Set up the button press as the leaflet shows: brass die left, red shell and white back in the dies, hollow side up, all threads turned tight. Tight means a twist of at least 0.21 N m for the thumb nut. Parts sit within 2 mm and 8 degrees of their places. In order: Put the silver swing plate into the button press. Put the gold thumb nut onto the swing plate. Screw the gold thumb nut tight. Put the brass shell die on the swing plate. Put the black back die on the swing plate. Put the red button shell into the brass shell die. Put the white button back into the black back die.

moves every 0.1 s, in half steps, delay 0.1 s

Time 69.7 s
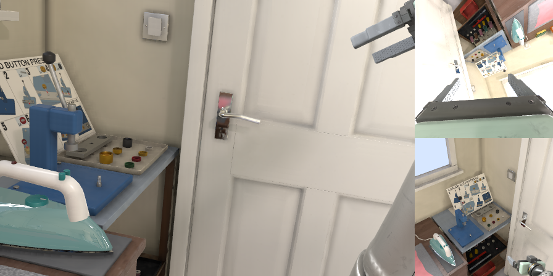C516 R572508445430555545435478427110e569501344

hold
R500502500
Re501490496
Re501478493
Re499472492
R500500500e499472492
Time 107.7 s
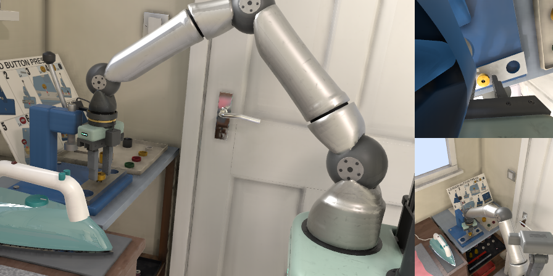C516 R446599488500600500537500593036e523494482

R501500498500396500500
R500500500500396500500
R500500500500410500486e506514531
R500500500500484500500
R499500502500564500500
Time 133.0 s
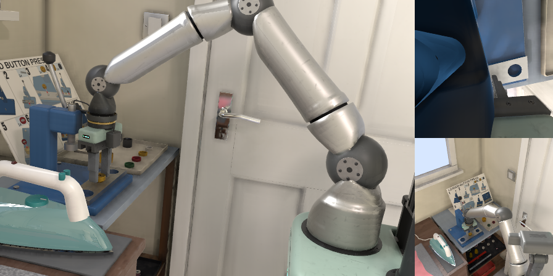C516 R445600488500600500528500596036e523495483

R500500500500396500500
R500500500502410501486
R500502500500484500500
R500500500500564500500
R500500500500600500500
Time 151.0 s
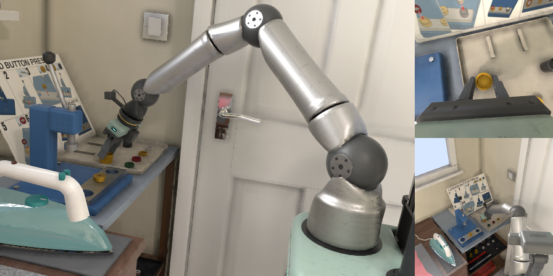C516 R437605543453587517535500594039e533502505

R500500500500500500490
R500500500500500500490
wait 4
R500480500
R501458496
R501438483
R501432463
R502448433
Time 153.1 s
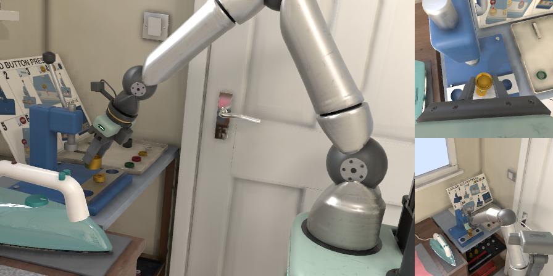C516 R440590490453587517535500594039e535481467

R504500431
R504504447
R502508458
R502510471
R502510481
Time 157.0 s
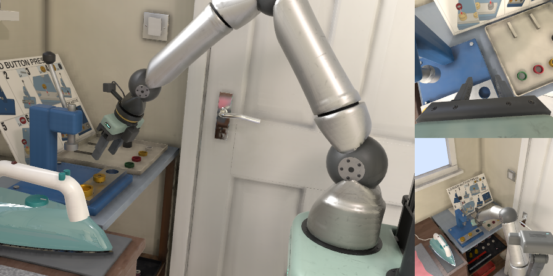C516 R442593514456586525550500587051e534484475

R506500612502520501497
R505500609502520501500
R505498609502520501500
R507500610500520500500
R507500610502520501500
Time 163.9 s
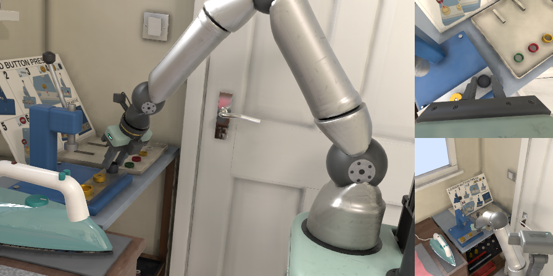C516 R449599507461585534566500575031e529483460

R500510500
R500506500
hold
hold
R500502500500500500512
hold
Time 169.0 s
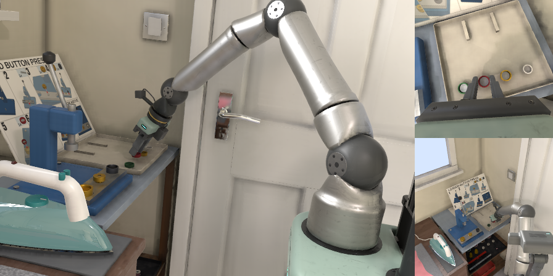C516 R457602551456587519540500592026e546495507

R485456426
R481480405
R478494396
R477496394
R477498394
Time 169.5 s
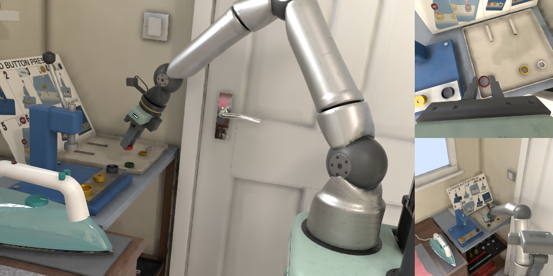C516 R453592530455587519540500592026e545485491

R480500394
R480498394
R477498394
R478500396
R479498399
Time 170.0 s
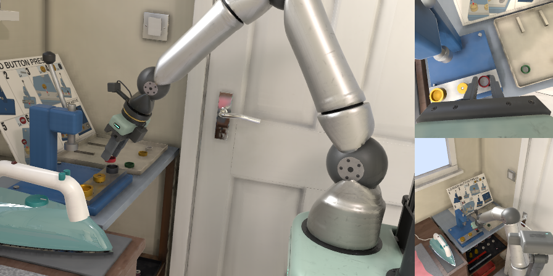C516 R447592501456587519540500592026e538480471

R483498409
R485500422
R487500436e493500467
R489500450e496502476
R493500464e497502482
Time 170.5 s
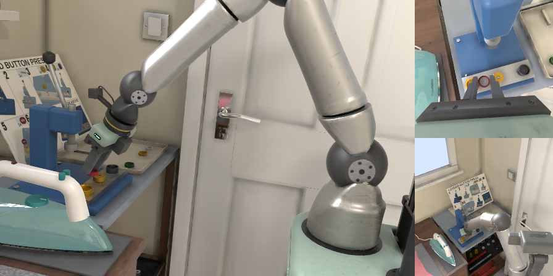C516 R442591477456587519540500592026e535479456

R496500473e497500485
R495500483e497500490
R496500489e498502496
R498500493e500500497
Re500500497
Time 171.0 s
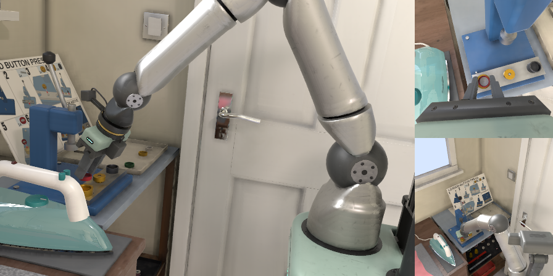C516 R441591471456588519540500592026e534480453

hold
hold
hold
R500510500
R500520500
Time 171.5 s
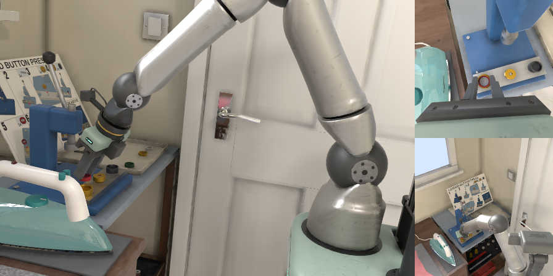C516 R440591470456587519540500592026e534480452

R500522500
R500520500
R500518500
R500516500
hold
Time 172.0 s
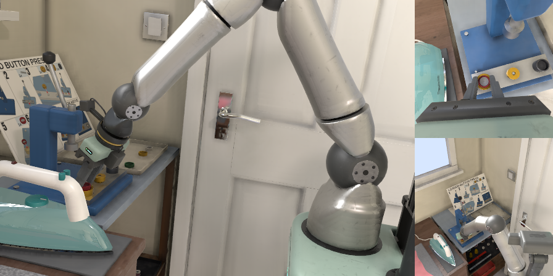C516 R440597470456588519540500592026e531482451

R500502500
hold
hold
R500502500500500500513
hold
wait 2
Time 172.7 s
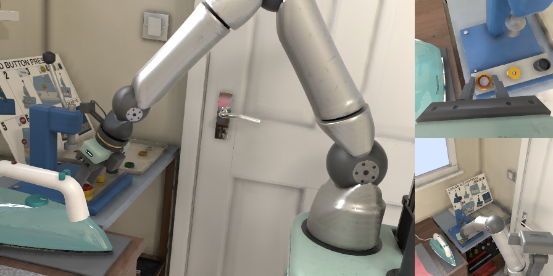C516 R440598470456588519540500592039e530482451

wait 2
R503484515
R507472533
R511478560500502500500
R515492584500504500500
R520496600500512500500
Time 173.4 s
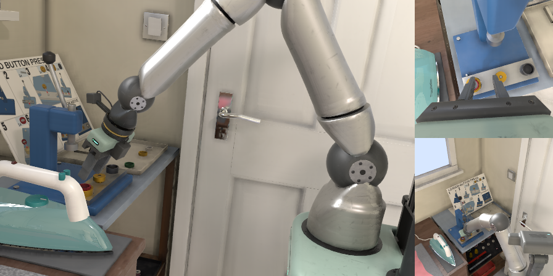C516 R442594480456587520541500591039e533481456

R522498604500522500500
R520500597500530500500
R519500595502536501500
R520500590502536501500
R519500589500538500500e486510514
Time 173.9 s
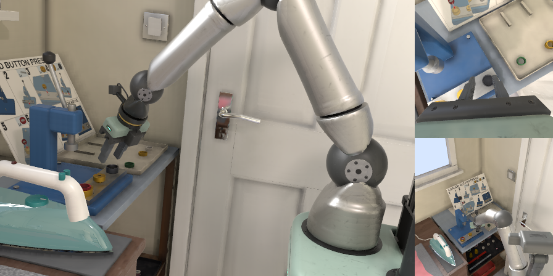C516 R448593507462587531563500578039e533482464

R520498590500538500500
R521500589502536501500
R520500587502536501500
R520500587503538500500
R520500587503538500500
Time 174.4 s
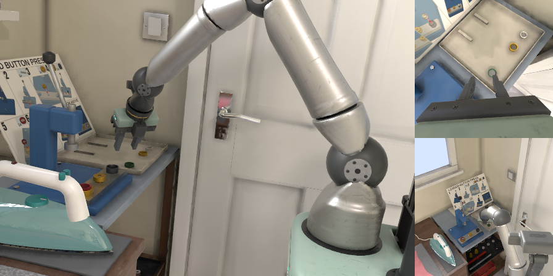C516 R453593532474587542586500551039e528485468

R518500586500536500500
R521500589500536500500
R521500589502536501500
R522500591502534501500
R522500594501530498500
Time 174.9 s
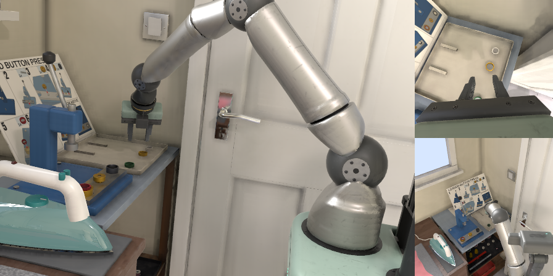C516 R459593557491587549598500518039e521493475

R520500587501520498500
R516502576502510501500
R513508561
R509514546
R506518528500500500500
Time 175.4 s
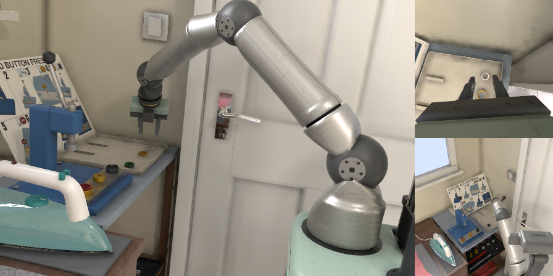C516 R464595578498587550600500505039e518502487

R502518517
R501514508
R500510503
hold
hold
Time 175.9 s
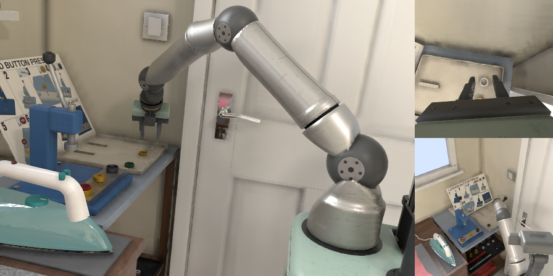C516 R464599581498587550600500505039e517505490

R500500500
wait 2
R500516500
R500530500
R498534499
R500528497e495512506
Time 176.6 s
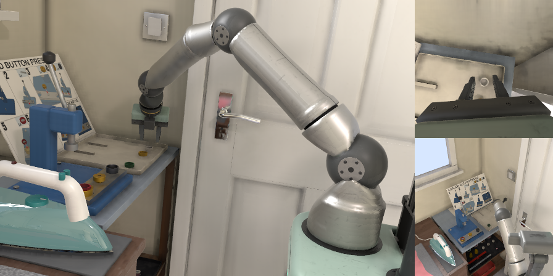C516 R464602581498587550600500505039e516507491

R500522500e498508506
R502514501e498506503
Re499502502
hold
hold
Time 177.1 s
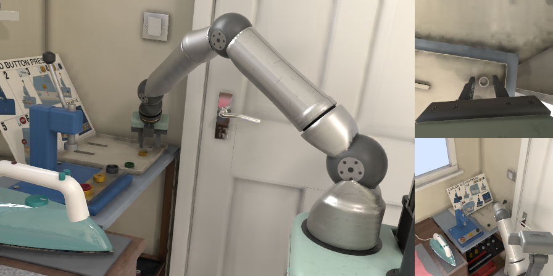C516 R464607581498587550600500505039e515509492

R500500500500500500480
hold
hold
hold
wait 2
R500478500
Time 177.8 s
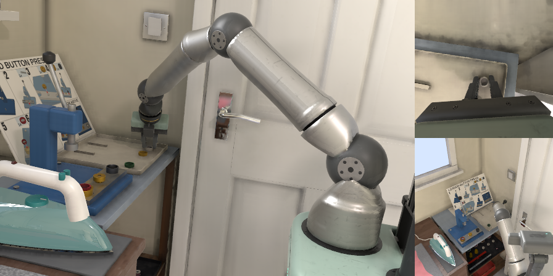C516 R464607581498586550600500505023e515509492

R498454496
R496438476500494500500
R491436454500488500500
R485454432500478500500
R480480415500468500500
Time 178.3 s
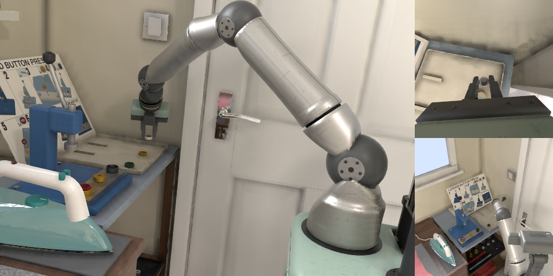C516 R463595576495586550600500509023e519501487

R479494411500464500500
R479496411498464499500
R479500411498462499500
R480500410500462500500
R481498411500464500500
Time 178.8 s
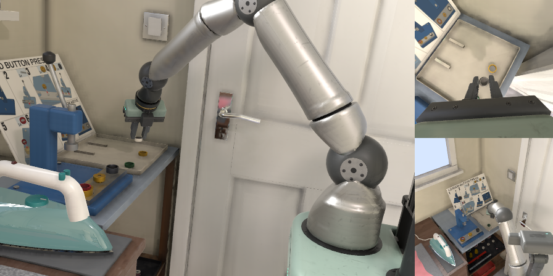C516 R457592552479586546591500542023e527489477

R480500410500464500500
R478500409500464500500
R480498410498464499500
R483498415498474499500
R484500424499484502500
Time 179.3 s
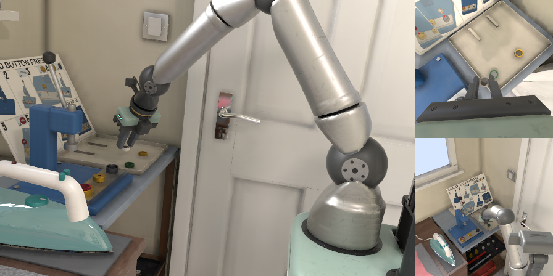C516 R452592526465586536571499571023e533483471

R486500435
R491500450
R493500464
R494500475
R498500483
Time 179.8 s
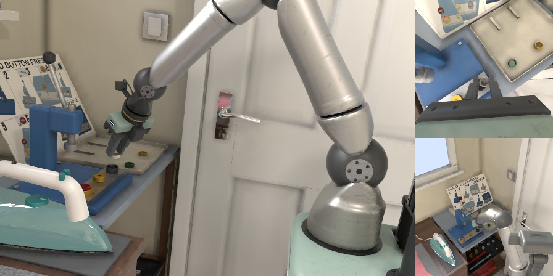C516 R449591510462586533566500575023e533481463

R499500489
R499500494
hold
hold
hold
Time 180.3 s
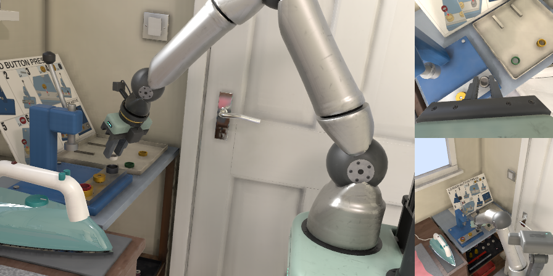C516 R448591507462586533566500575023e533481461

hold
R500510500
R500520500
R497522500
R499520502
R502518501
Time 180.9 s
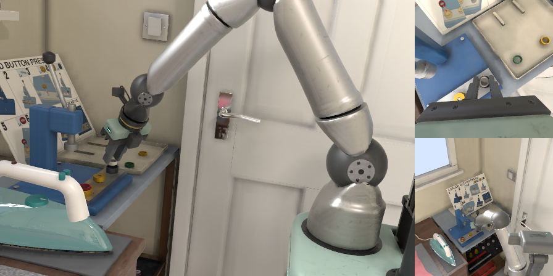C516 R448595507462586533566500575023e531482460

R500514500
R498506499
hold
R500500500
hold
R500500500501500498512
hold
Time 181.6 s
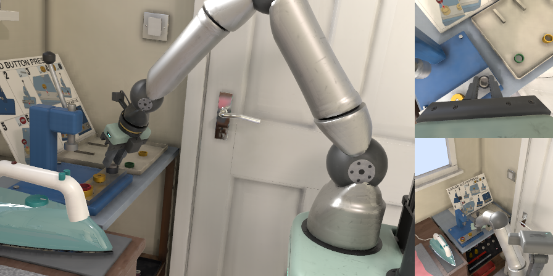C516 R448598507462586533566500575023e529484460

R500500500500500500500
hold
hold
hold
R501480498e517490511
R504460498500500500514e533480511
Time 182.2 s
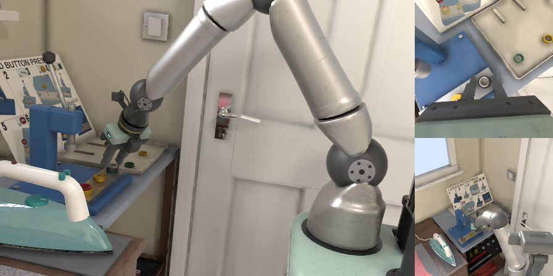C516 R448598507462586533566500575035e529484460

R517444495
R524440489500500500514
R531446487
R531460487498500499507
R526472490
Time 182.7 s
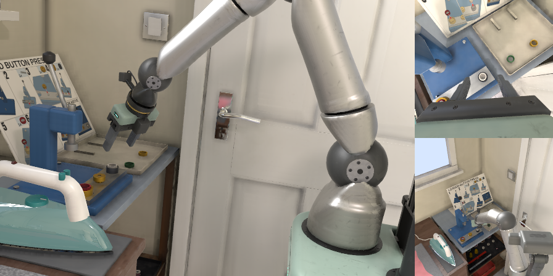C516 R453584505462586533566500575063e541476460

R519480492500500500500
R508488496
hold
R500502500
hold
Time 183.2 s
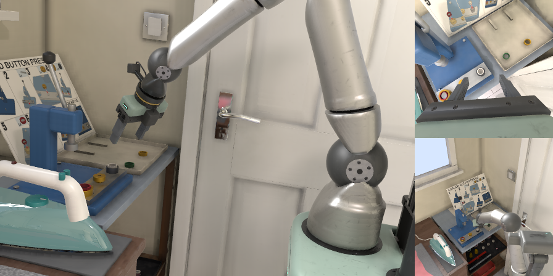C516 R457579504462586533566500575070e548474459

hold
hold
hold
hold
hold
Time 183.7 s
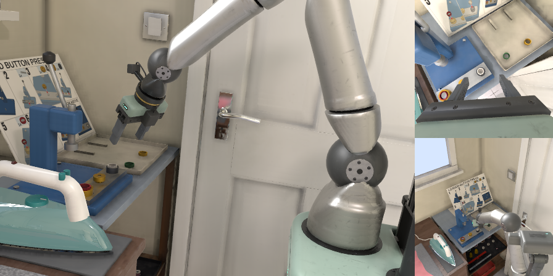C516 R458579503462586533566500575070e547474459

hold
hold
hold
hold
hold
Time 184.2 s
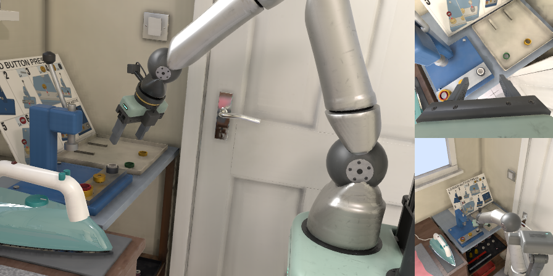C516 R458579503462586533566500575070e547474459

done
